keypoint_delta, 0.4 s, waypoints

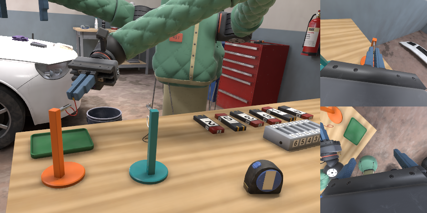R -355 15 701, 0 100 0, -98 0 22, 110. L -174 167 531, -22 35 -91, -97 0 24, 5. Camera 340, 2 33 94, 100 -6 0

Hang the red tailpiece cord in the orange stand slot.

R500500500500500500500500500 L499501498496498501505498498
